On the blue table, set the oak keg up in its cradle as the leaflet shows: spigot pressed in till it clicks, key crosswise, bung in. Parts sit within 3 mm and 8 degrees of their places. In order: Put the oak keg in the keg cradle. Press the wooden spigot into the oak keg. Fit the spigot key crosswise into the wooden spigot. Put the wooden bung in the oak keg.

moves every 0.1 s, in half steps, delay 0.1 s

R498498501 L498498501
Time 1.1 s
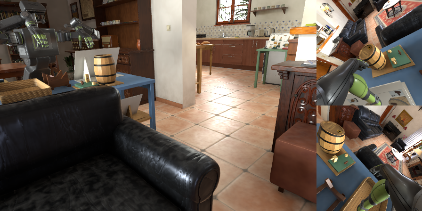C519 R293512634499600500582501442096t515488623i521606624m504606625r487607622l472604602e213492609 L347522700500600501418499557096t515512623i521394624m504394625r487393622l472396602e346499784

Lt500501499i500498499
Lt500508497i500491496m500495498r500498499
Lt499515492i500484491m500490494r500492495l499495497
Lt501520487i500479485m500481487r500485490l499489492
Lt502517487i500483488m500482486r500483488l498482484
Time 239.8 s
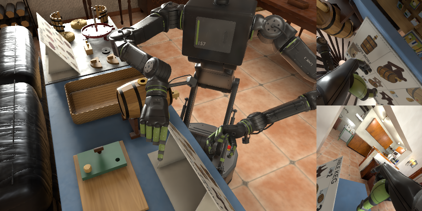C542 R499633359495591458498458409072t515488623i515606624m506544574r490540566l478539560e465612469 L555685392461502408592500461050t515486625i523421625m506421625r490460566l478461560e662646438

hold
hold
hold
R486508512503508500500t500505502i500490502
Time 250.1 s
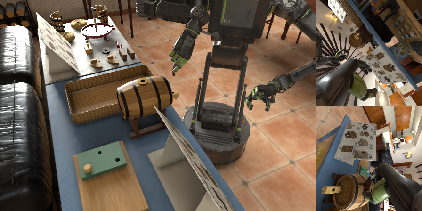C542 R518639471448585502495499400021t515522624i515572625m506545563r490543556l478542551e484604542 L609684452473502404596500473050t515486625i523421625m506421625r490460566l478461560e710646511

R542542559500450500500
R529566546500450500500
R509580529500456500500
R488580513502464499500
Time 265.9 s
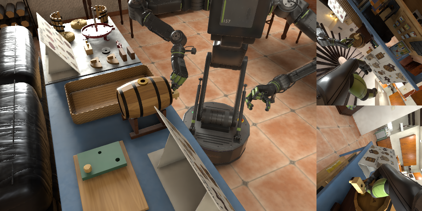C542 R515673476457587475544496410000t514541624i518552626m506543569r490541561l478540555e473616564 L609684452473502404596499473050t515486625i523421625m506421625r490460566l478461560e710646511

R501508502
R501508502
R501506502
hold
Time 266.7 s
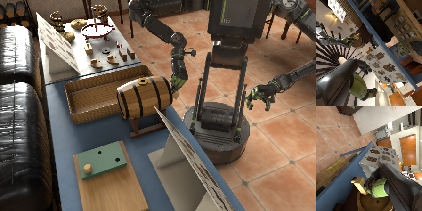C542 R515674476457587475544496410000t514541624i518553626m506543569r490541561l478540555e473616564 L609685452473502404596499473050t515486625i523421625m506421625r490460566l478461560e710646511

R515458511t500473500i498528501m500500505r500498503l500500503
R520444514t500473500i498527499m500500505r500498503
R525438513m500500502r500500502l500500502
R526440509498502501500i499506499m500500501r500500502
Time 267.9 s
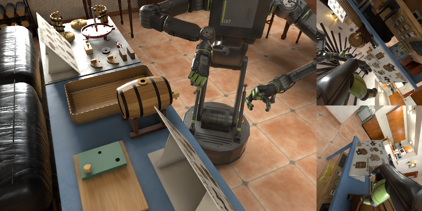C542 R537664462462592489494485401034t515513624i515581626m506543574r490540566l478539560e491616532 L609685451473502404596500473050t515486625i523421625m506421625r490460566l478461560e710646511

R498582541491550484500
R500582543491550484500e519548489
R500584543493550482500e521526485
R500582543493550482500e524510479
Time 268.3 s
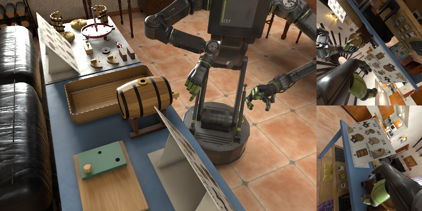C542 R537683471471596495455482412034t515513624i515580626m506543574r490540566l478539560e495625530 L609684452473502404596499473050t515486625i523421625m506421625r490460566l478461560e710646511

R498584544494550484500e526510478
R498584544494552484500e529514478
R498582544493552482500e528516481
R498580544491550484500e525530489
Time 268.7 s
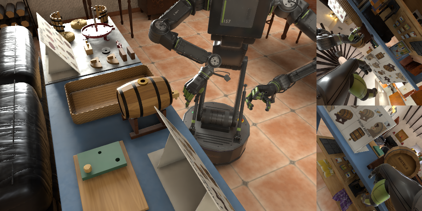C542 R537702480482598499423485437034t515513624i515580626m506543574r490540566l478539560e501628525 L609684452473502404596500473050t515486625i523421625m506421625r490460566l478461560e710646511

R498580544491550484500e517552504
R498582544493552482500
R498580544493550482500
R498582544493550482500
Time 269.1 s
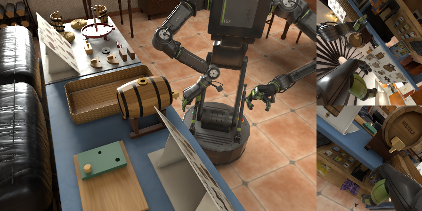C542 R537721489494600497404493472034t515513624i515580626m506543574r490540566l478539560e504641528 L609685452473502404596500473050t515486625i523421625m506421625r490460566l478461560e710646511

R498582544491550484500
R498582544493550485500
R498582544494550484500
R498582544493550482500
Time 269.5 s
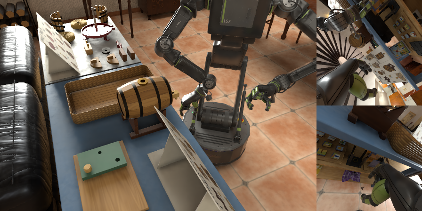C542 R537740498504600492401505511034t515513624i515580626m506543574r490540566l478539560e506654535 L609685452473502404596500473050t515486625i523421625m506421625r490460566l478461560e710646511

R498582547491550484500
R498576544493546485500
R497560534494536487500
R500538521495526491500
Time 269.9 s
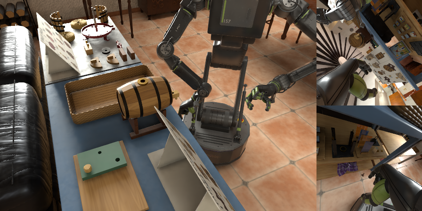C542 R537757507511598483411517543034t515513624i515580626m506543574r490540566l478539560e507664543 L609684452473502404596499473050t515486625i523421625m506421625r490460566l478461560e710646511

R500518513
hold
R498498501500500500500
hold
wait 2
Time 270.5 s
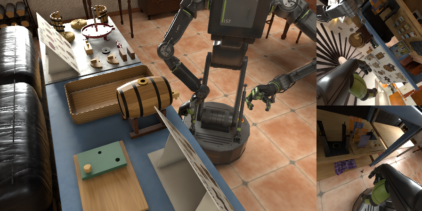C542 R537759508511598482414519547034t515513624i515580626m506543574r490540566l478539560e508665544 L609685452473502404596500473050t515486625i523421625m506421625r490460566l478461560e710646510

B499499503
B495496512
B490492524
B485488536
B481484547
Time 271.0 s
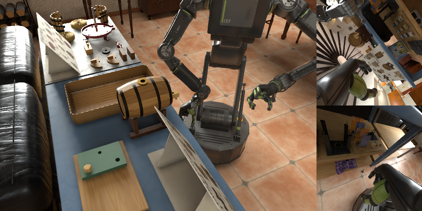C542 R540759508512598483412519543034t515513624i515580626m506543574r490540566l478539560e508665542 L614685455478502402598500478050t515486625i523421625m506421625r490460566l478461560e712646522

R500498503 B477480557
B474478564
B472476570
B471474574
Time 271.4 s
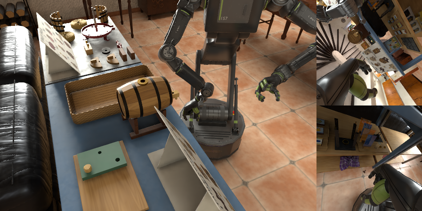C542 R548759510515598485405519526034t515513624i515580626m506543574r490540566l478539560e511665538 L630685472496502400600500496050t515486625i523421625m506421625r490460566l478461560e715646557

B471474575
B471474574
B472475571
B475478564
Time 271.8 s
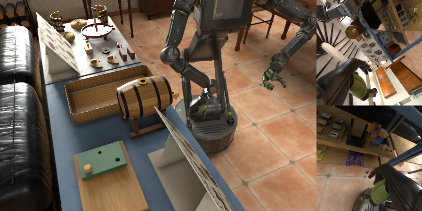C542 R557759513518598489402519504034t515513624i515580626m506543574r490540566l478539560e515665532 L646684495519502402598500519050t515486625i523421625m506421625r490460566l478461560e709646597

B477481557
B481484548
B485488537
B490491526
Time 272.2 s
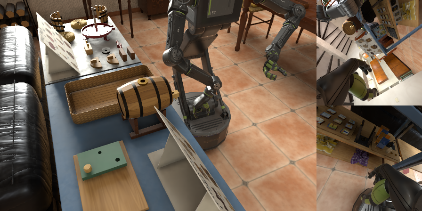C542 R563759518520598492403519488034t515513624i515580626m506543574r490540566l478539560e518665529 L654684515535501406594499535050t515486625i523421625m506421625r490460566l478461560e700646623

B495496513
hold
hold
hold
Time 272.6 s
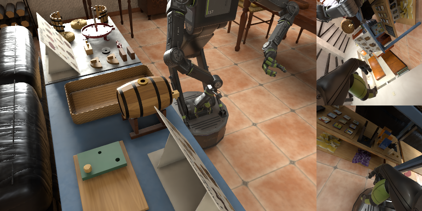C542 R564759518520598493403519484034t515513624i515580626m506543574r490540566l478539560e519665529 L655684518538502408592499538050t515486625i523421625m506421625r490460566l478461560e698646627

hold
hold
R493502504504492505500
R488506508508482509500
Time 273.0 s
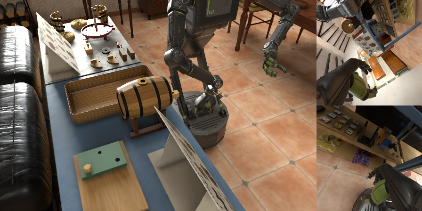C542 R564759519520598493403518484034t515513624i515580626m506543574r490540566l478539560e519665529 L655684518538502408592500538050t515486625i523421625m506421625r490460566l478461560e698646627

R482510513513470515500
R476514518517462523500
R476516521519458526500
R474518522521456524500
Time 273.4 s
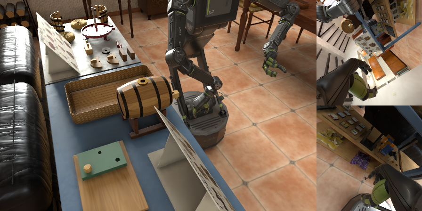C542 R560762522506600508408508462034t515513624i515580626m506543574r490540566l478539560e523665529 L656685518538502408592500538050t515486625i523421625m506421625r490460566l478461560e698646627

R473518521521456524500
R474518522519456526500
R474518522519456526500
R474518522520458523500
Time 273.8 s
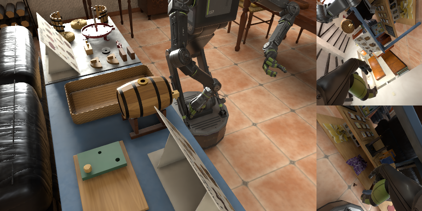C542 R553766527481596521425500434034t515513624i515580626m506543574r490540566l478539560e528667530 L656685518538502408592500538050t515486625i523421625m506421625r490460566l478461560e698646627

R480514517514468517500
R486510512510478512500
R492504507
R497500503501498502500
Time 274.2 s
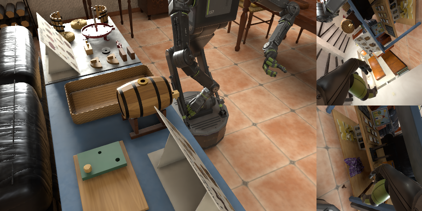C542 R549769530465590526441500419034t515513624i515580626m506543574r490540566l478539560e531669532 L656685518538502408592500538050t515486625i523421625m506421625r490460566l478461560e698646627

hold
hold
L498500501
R500504500 L498504501
R500512500e498514501 L498510501e500514500
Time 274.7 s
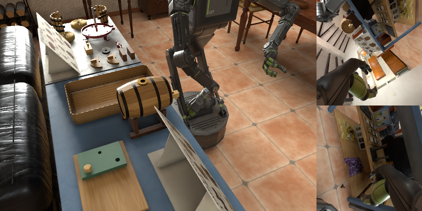C542 R549770530465590526441500419034t515513624i515580626m506543574r490540566l478539560e531669532 L656685518538502408592499538050t515486625i523421625m506421625r490460566l478461560e698647626

R498518501e497524500 L497516500e500522500
R497522503e497528497 L498522501e500528500
R498528501e499532498 L498528501e500532500
R500536500e500538500 L498534501e500536500
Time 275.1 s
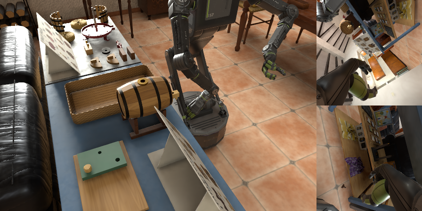C542 R549775531465590526441500419034t515513624i515580626m506543574r490540566l478539560e531675532 L656691518538502408592500538050t515486625i523421625m506421625r490460566l478461560e698653627

R500542500e503542503 L497540500e499540498
R498546501e505544506 L497546500e497544497
R497546500e504542505 L498546501e499542498
R498542501e503542503 L498542501e500540500
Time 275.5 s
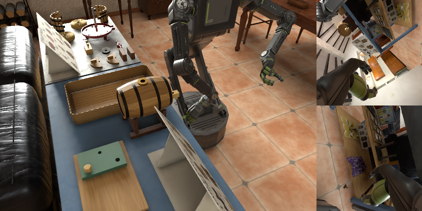C542 R549786530465590526441500419034t515513624i515580626m506543574r490540566l478539560e532684533 L656701518538502408592500538050t515486625i523421625m506421625r490460566l478461560e698662626

R500538503e500540500 L498536501e500538500
R500536500e500540500 L498534501e501538502
R500536500e500538500 L498534501e501538502
R498536501e500538497 L498536501e501538502
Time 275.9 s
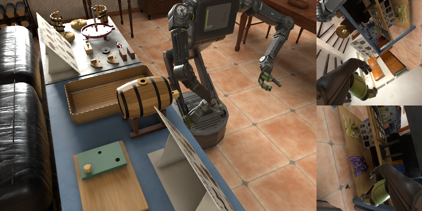C542 R549794530465590526441500419034t515513624i515580626m506543574r490540566l478539560e532693533 L656710518538502408592500538050t515486625i523421625m506421625r490460566l478461560e698671626

R498536501e499538498 L498536501e500540500
R499540498e500540500 L498538501e500540500
R498538501e500540500 L498536501e500540500
R498540501e500540500 L498538501e500540500
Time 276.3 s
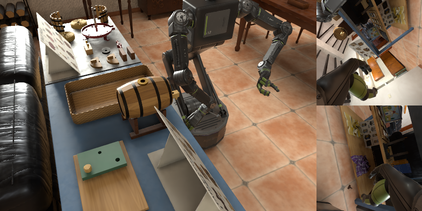C542 R549803531465590526441500419034t515513624i515580626m506543574r490540566l478539560e532702533 L656719518538502408592500538050t515486625i523421625m506421625r490460566l478461560e698679626

R499538498e500540500 L498538501e500540500
R500536500e500540500 L497536500e500540500
R500536500e500538500 L499536498e500538500
R498536501e500538500 L498536501e500538500
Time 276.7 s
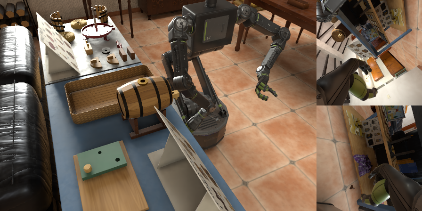C542 R549812530465590526441500419034t515513624i515580626m506543574r490540566l478539560e532711533 L655727518538502408592500538050t515486625i523421625m506421625r490460566l478461560e698688626

R498536501e500538500 L498536501e500538500
R500538500e500540500 L498536501e500538500
R500538500e500540500 L500536500e500538500
R500538500e500538500 L500536500e500538500
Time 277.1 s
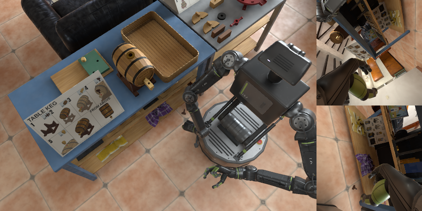C566 R535926389515590541406500535034t515513624i515580626m506543574r490540566l478539560e533825406 L552841283421502438562500421050t515486625i523421625m506421625r490460566l478461560e667802272

R501536502e500538500 L498536501e500538500
R501536502e500538500 L499536503e500538500
R498538501e500538500 L501538502e500538500
R498538501e500538500 L501536502e500538500
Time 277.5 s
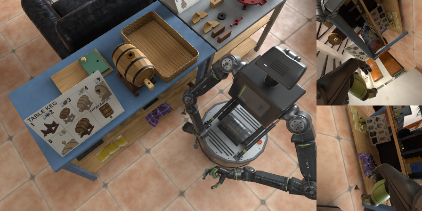C566 R535934389515590541406500535034t515513624i515580626m506543574r490540566l478539560e533833406 L552850283421502438562500421050t515486625i523421625m506421625r490460566l478461560e667811272

R500536500e500538500 L500534500e500538500
R500536500e500538500 L500536500e500538500
R500534500e498538501 L500536500e500538500
R500538500e500540500 L499538503e500540500
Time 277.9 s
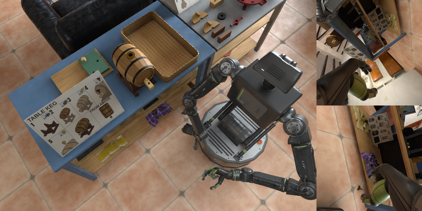C566 R535943389515590541406500535034t515513624i515580626m506543574r490540566l478539560e533842407 L552858283421502438562500421050t515486625i523421625m506421625r490460566l478461560e667819272

R500540500e501540497 L499538503e500540500
R501538502e499540498 L501536502e500538500
R500536500e498538501 L500536500e500538500
R500540500e502540499 L500540500e500540500
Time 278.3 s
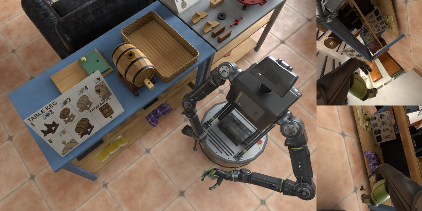C566 R535951389515590541406500535034t515513624i515580626m506543574r490540566l478539560e533850406 L552867283421502438562500421050t515486625i523421625m506421625r490460566l478461560e667828271

R500540500e502540499 L498540501e500540500
R500536500e498538501 L498536501e500538500
R500536500e498538501 L500534500e500538500
R498538501e500540500 L501536502e500538500
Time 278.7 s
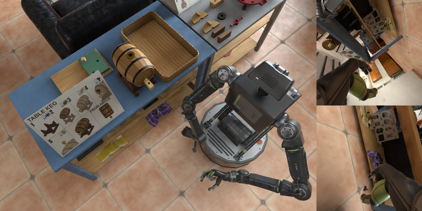C566 R535960389515590541406500535034t515513624i515580626m506543574r490540566l478539560e533859406 L552876283421502438562500421050t515486625i523421625m506421625r490460566l478461560e667837272

R501538502e500540500 L501538502e500538500
R500538500e500540500 L498538501e500540500
R500536500e498538501 L500536500e500540500
R500532500e496536502 L500532500e502536499
